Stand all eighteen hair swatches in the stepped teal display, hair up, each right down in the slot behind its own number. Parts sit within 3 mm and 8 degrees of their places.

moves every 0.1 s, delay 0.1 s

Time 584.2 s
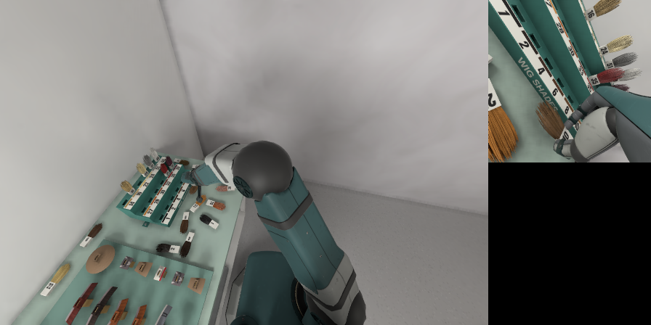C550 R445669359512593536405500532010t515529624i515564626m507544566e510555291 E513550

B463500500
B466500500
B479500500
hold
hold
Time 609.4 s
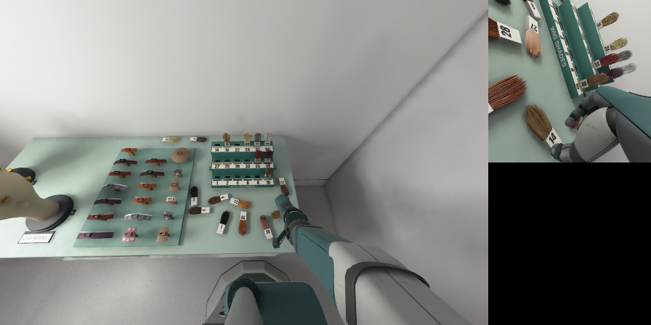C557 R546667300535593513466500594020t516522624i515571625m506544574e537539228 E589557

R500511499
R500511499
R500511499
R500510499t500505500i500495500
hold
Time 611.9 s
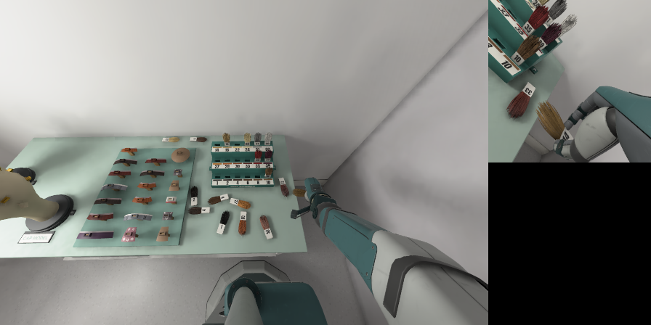C557 R572655316516597516518481597010t515529624i515563626m507544566e545539227 E589557

R541485520511521512500i501490497m500501498
R542484520512520513500t501510498
R543484521513520513500m500500499
R543483521513518512500
R543484521511516510500
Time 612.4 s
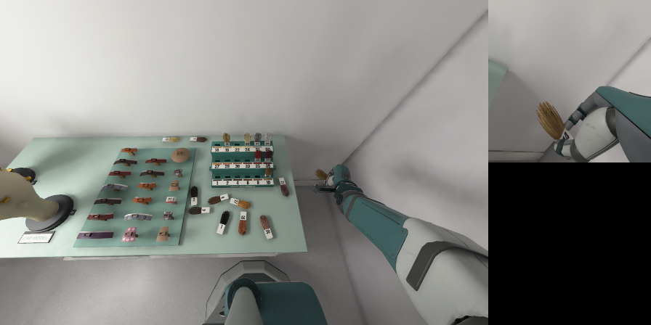C557 R593646328501594534557471577010t515529624i515563625m507545563e552542231 E589557

R538485519509513508500
R531488516507509506500
R519493509504505503500
Rt500507498i501494498
Rt500504499i501496499m500500501
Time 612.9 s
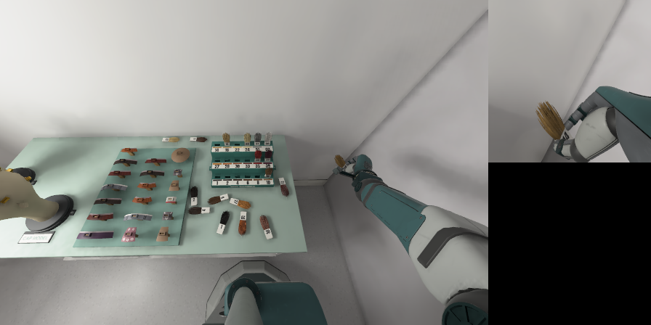C557 R606641335498590544571470564010t515529624i515563625m507545563e557546233 E589557

Rm500500502
hold
Rm500499502 B497500500
B492500500
B485500500
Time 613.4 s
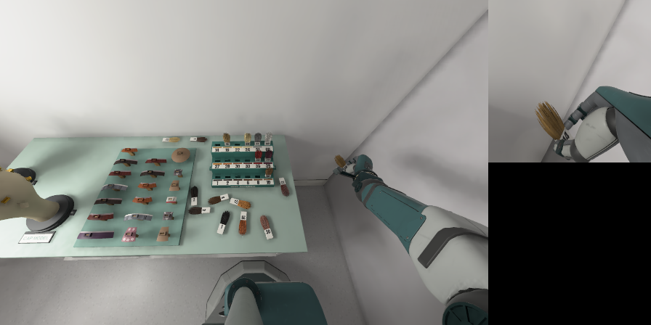C557 R606641335498590544570470564010t515528624i516563625m507544566e557546233 E589557

B479500500
B473500500
B467500500
B462500499
B457500499
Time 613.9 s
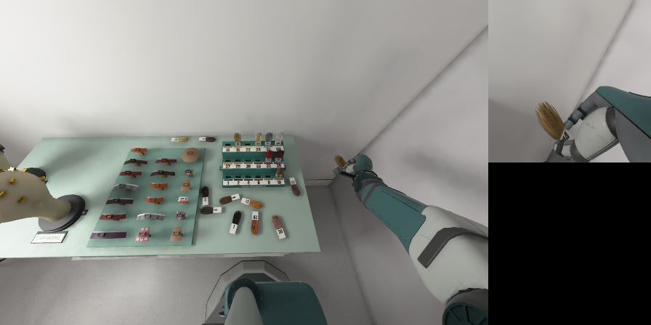C557 R606641335499590544570470564010t515528624i516563625m507544566e557546233 E589557

B452500499
B447500500
B443500500
B439500499
B436500499
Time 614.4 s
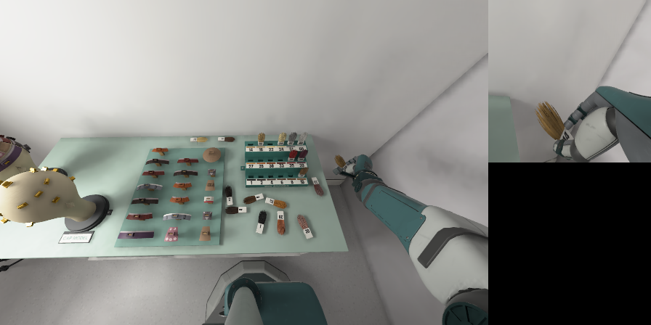C557 R606641335499590544570470564010t515528624i516563625m507544566e557546233 E589557

B434500499
B431500499
B429500499
B428500500
B427500500
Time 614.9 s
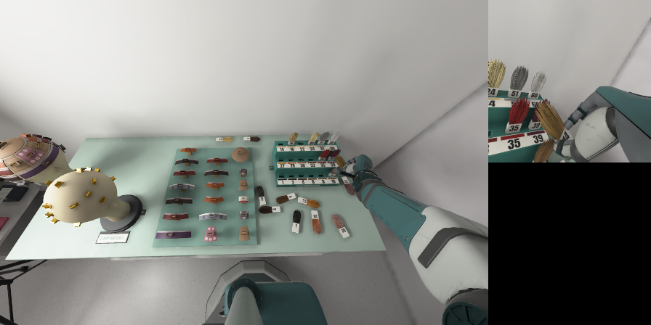C557 R606641335499590544570470564010t515528624i516563625m507544566e557546233 E589557

B426500499
B426500499
B427500499
B429500499
B431500499
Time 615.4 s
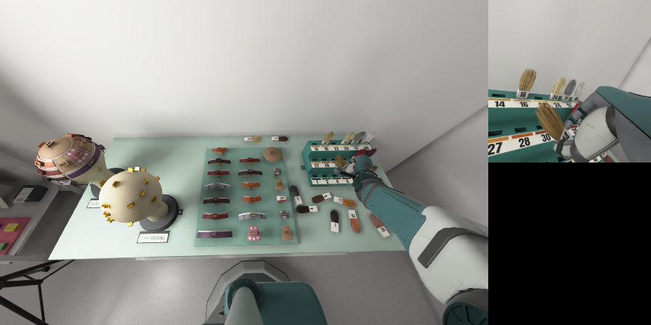C557 R606641335499590544570470564010t515528624i516563625m507544566e557546233 E589557

B432500499
B435500500
B438500500
B442500499
B446500499
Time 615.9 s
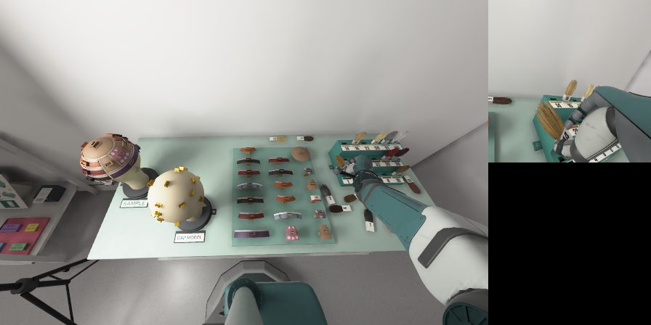C557 R606641335499590544570470564010t515528624i516563625m507544566e557546233 E589557

B450500500
B455500500
B460500499
B466500499
B471500500
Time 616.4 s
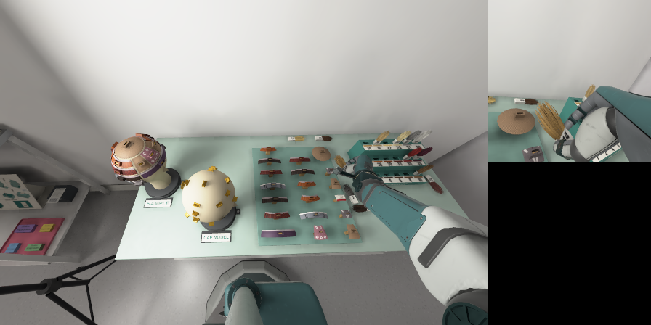C557 R606641335499590544570470564010t515528624i516563625m507544566e557546233 E589557

B477500500
B483500500
B489500500
B495500500
hold
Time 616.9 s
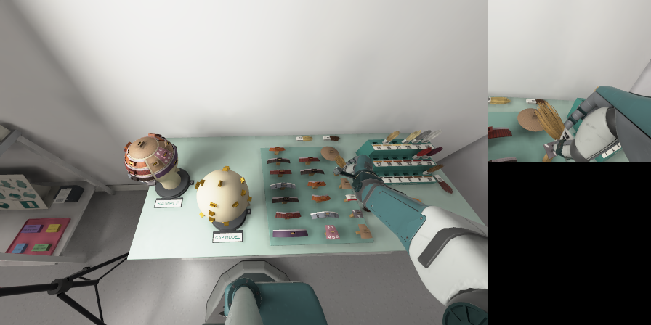C557 R606641335499590544570470564010t515528624i516563625m507544566e557546233 E589557

hold
Rt501505499i500496499m500500501 E496499
E478494
E448485
E413475
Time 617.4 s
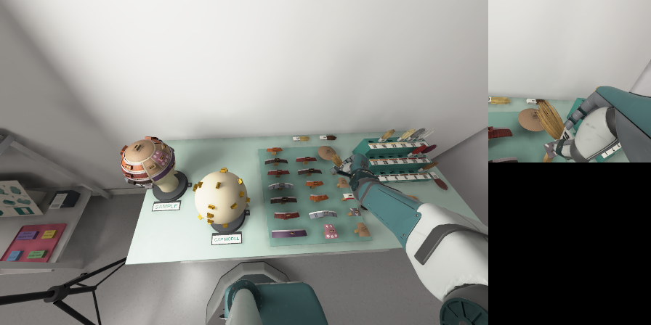C556 R598642343495590543565470570010t515528624i515564625m507544567e557546237 E585556

E383467
E363461
E356459
E361460
E378465
